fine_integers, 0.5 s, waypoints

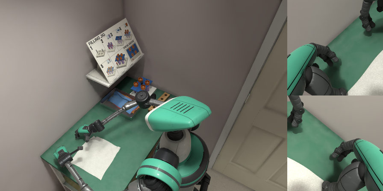R 669 15 25, 16 10 -98, 99 4 16, 55, tips 18 14 124, 24 84 126, 6 83 125, -10 41 66, -22 39 60. L 683 167 30, 13 -16 -98, -90 39 -19, 57, tips 12 -11 125, 24 -84 125, 6 -83 126, -10 -40 66, -21 -39 60. Base. Camera -50 606 1273, 29 -65 -70, -91 -41 1
66877,1470,2547,21231,22373,2869,5502,1794,1352,12437,2382,8359,12563,607,8349,12530,-991,4064,6591,-2156,3878,5971,68348,16698,3011,-16852,26030,-3272,5716,1177,-1131,12451,2400,-8374,12514,588,-8321,12572,-1020,-4045,6582,-2114,-3891,5978,0,0,0

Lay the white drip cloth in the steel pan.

65339,-2553,2025,21339,22413,2754,5820,1494,1045,12436,2380,8377,12563,604,8366,12533,-993,4067,6607,-2106,3960,5913,53900,16431,5393,-21509,23801,-1379,5790,1427,-1033,12451,2396,-8379,12511,585,-8326,12568,-1027,-4042,6593,-2082,-3895,5983,-24,-8,-4
